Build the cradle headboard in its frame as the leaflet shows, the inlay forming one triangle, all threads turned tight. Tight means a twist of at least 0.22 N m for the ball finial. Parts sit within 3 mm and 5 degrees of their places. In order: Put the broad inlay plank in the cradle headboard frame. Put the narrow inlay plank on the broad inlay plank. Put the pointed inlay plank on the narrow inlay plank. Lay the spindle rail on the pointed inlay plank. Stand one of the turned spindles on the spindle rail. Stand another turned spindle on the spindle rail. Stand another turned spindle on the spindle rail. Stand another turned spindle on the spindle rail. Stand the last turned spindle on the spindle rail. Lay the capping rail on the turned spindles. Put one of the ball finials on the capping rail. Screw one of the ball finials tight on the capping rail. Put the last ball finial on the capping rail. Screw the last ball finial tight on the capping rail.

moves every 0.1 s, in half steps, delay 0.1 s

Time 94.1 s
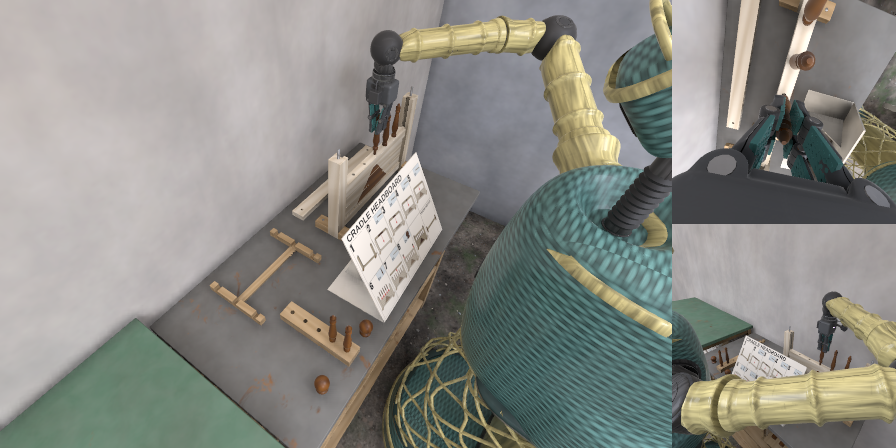C547 R536653498501600500582499443010e654594518

R499510498
R499510498
R499508498
R502508499
R502510499
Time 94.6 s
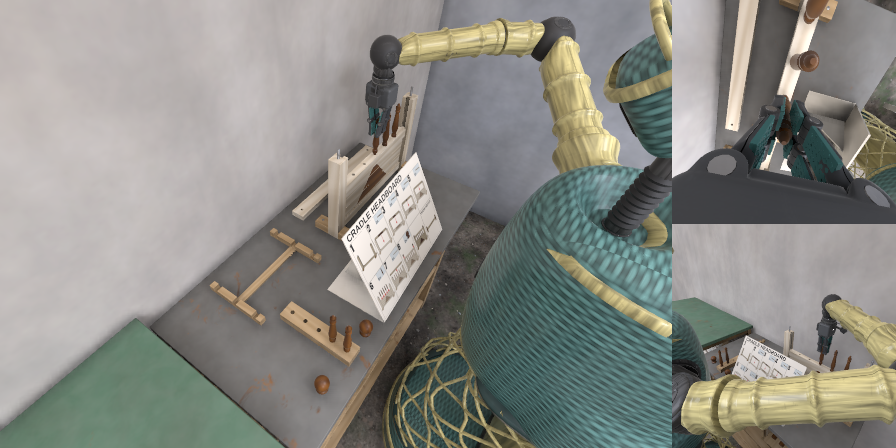C547 R536656498501600500582499443010e654595518

R499510498
R499508498
R499506498e499508503
Re502510503
hold
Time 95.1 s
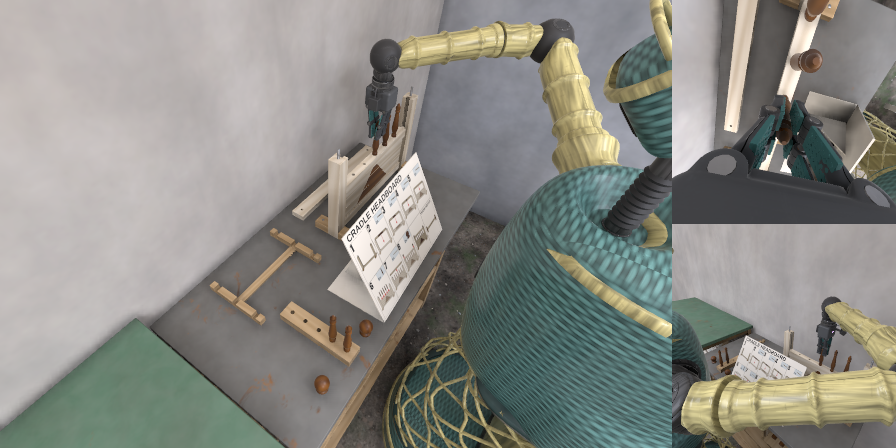C547 R536658497500600500582500443010e654596518

hold
R499500498500500500524
hold
hold
R500494500
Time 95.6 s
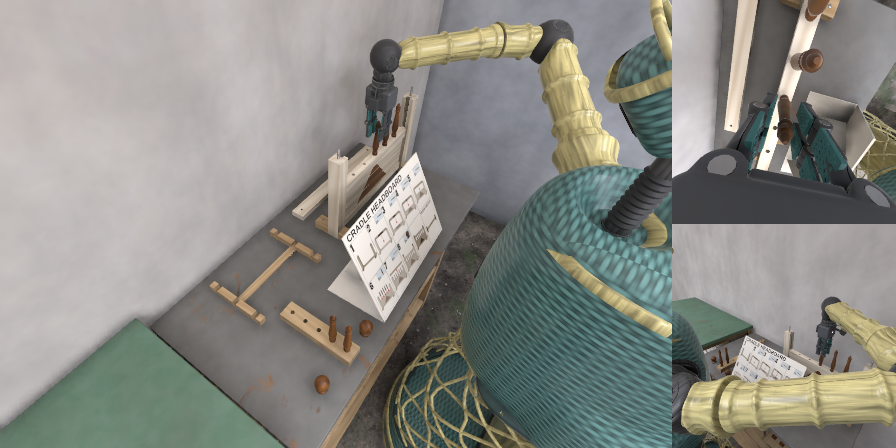C547 R536658497500600500582500443034e654596518

R502470499
R499444496
R491428480500494500500
R482428459500488500500
R471446432502478499500
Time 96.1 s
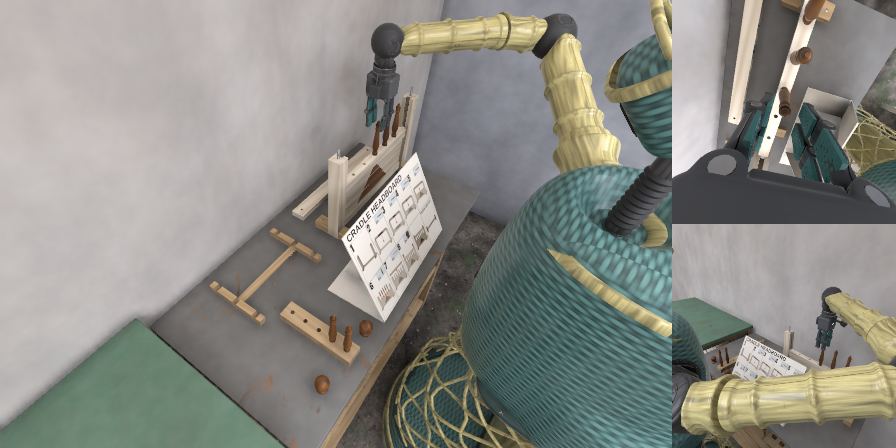C547 R534644493500600500585500447034e652590516

R463466409500470500500
R459484400500468500500
R462496398500468500500e434482491
R464502396500468500500
R467504397498468501500
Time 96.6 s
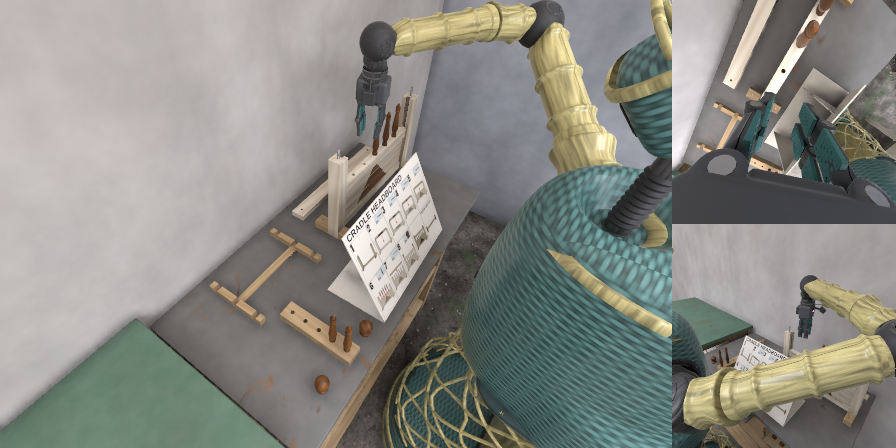C547 R525639467500600501597500474034e636583513

R469506393498466501500
R471506392499468498500
R472508394499468498500
R473508395498468501500e425492478
R476510396498468501500e424496476
